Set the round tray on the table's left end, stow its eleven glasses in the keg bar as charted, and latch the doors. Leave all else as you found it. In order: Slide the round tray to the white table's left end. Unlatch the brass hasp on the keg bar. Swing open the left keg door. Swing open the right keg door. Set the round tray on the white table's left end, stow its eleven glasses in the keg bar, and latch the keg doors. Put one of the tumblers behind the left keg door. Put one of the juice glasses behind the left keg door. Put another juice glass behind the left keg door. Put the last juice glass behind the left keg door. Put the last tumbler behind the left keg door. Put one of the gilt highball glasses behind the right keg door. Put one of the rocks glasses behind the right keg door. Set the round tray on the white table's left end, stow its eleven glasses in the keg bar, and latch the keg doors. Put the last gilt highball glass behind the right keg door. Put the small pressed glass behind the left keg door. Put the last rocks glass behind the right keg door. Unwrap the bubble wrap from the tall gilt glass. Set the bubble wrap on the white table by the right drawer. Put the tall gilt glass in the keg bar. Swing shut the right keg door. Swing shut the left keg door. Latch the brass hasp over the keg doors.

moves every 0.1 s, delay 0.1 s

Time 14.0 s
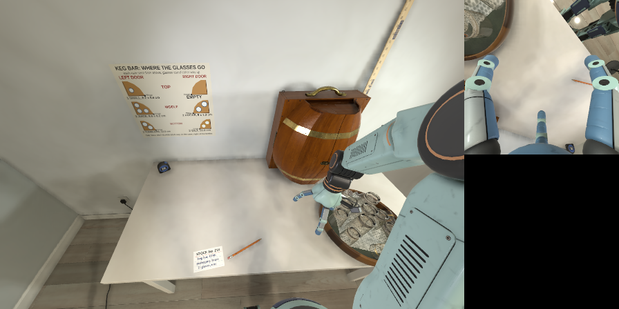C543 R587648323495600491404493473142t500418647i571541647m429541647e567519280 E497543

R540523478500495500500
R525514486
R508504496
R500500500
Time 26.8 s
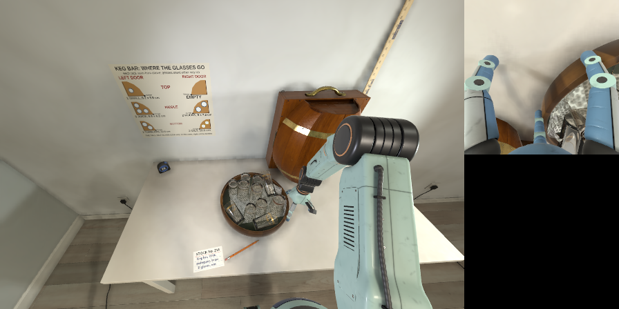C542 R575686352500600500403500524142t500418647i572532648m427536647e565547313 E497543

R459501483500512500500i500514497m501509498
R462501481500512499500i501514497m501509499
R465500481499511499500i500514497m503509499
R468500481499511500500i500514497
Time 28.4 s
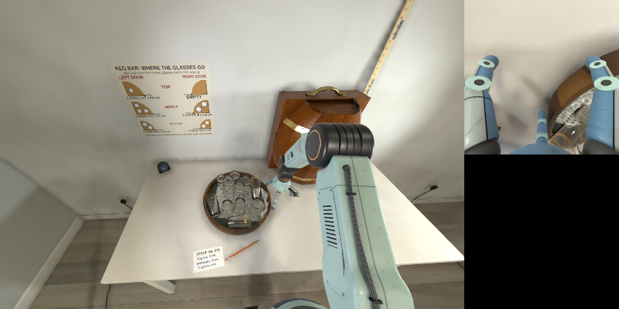C543 R562687374500600499402500483142t500418647i571542646m430541647e557557320 E497543

R497499510
R499499502501499500500
R500500500
hold
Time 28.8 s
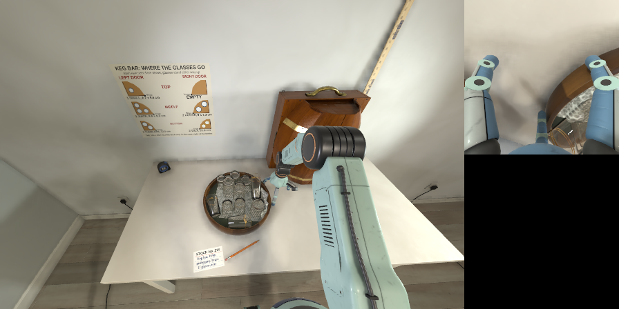C542 R561686377500600500403500478142t500418647i571542646m430541647e556558321 E497543

R496501499
R488500498
R481500494500501500500
R477500489500504500500
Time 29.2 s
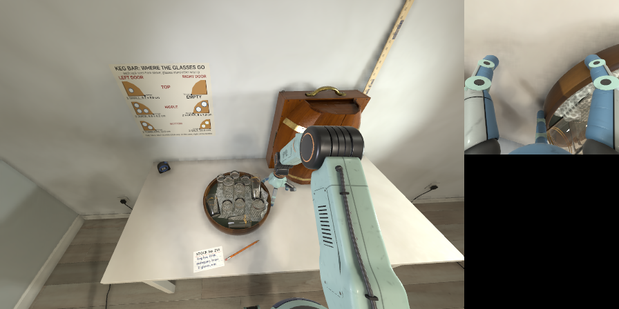C543 R557687376500600501402500479142t500418647i572535647m429535647e554557320 E497543

R472501483499507500500i500505500m499505499
R468501479500509500500i501506499m499506499
R466501475500510499500i501509499m499507499
R465501472500511499500i500511498m500507499
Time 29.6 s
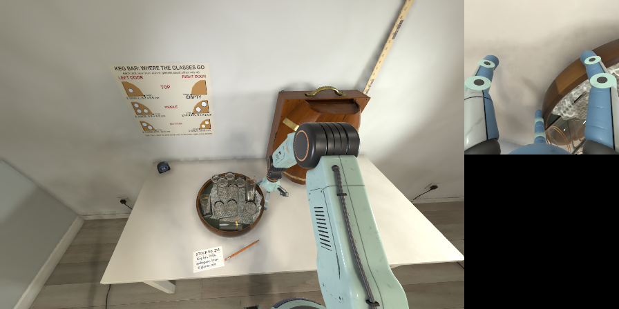C543 R546686368500600500401500490142t500418647i572532648m426535647e548553318 E497543

R465501470500513500500i500512498m501507499
R466501469500514500500i500513497m502507499
R468501470500514499500i500514497m503507499
R470500470500514499500i500514497m504507500
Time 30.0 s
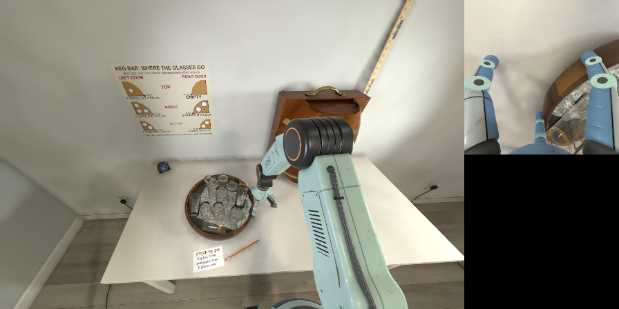C542 R533687356500600500400500508142t500418647i572535647m425540645e540548314 E497543

R472500472500513500500i500514497m505507500
R474500474500512500500i500514497m506506501
R474500475500512500500i499515497
R475500475500512500500i499514497m507503502
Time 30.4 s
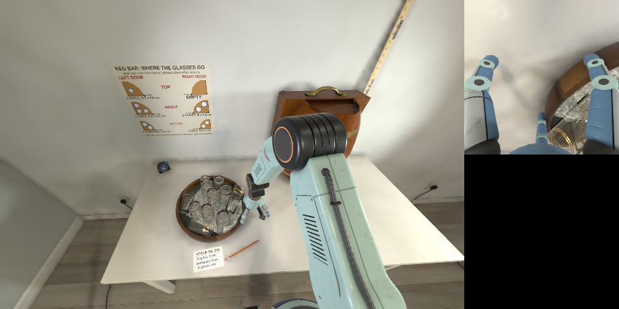C543 R522687344500600500403500526142t500418647i572541647m426544645e533545310 E497543

R487500481500509500500m507502502
R505500489500504500500m507501502
R517500502500497500500
R519500515500490500500i500506498m501498501
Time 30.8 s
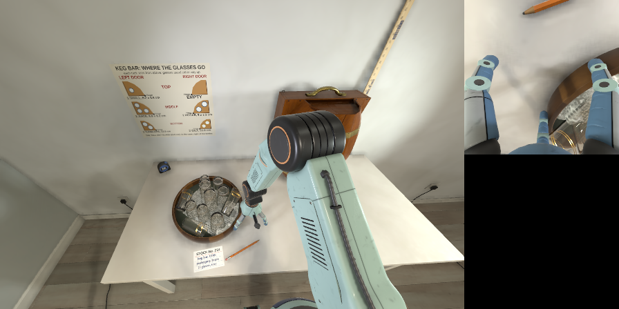C542 R523687340500600500405500531142t500418647i570552645m433545647e534543309 E497543

R516500530500484500500i501493501m497496500
R511500542500479500500i500490502m496496499
R505501548500477500500i501490502
R500501550500476500500
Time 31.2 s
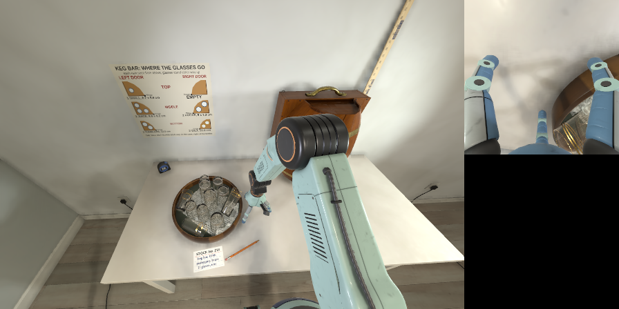C542 R528687356500600500400500502142t500418647i571544646m430541647e538549314 E497543

R495500550501475500500m499500500
R491500548501476500500
R488500539501480500500
R486500527501485500500
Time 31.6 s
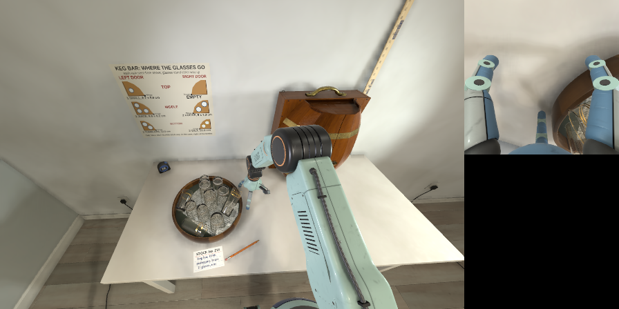C543 R525687376500600499405499468142t500418647i571542646m429541646e537559320 E497543

R484499513501491500500
R482500501
R480500494
R478500490
